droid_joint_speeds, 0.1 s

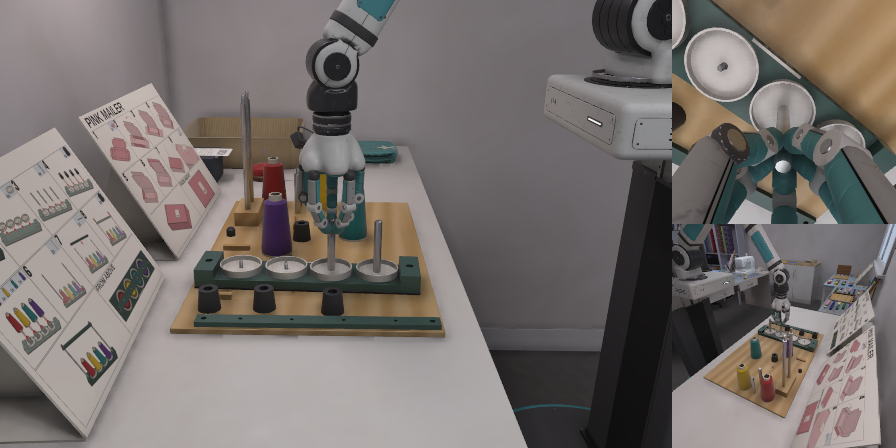R joints -11 39 108 0 33 -150, 558 100 117, 0 0 -100, -95 32 0, 10, tips 0 -14 148, 12 -4 149, 8 10 148, -7 11 148, -13 -4 147. Torso joints 729. Base. Camera 562 1058 471, -1 -94 -35, -100 1 1

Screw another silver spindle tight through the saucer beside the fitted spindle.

[-0.01, 0.00, 0.00, 0.00, 0.00, 1.96, 1.00, 0.000, 0.035, -0.023, -0.050, 0.015, -0.035, -0.031, -0.036, -0.034, 0.031, -0.044, -0.034, 0.045, 0.012, -0.030, 0.000, 0.000, 0.000, 0.00]
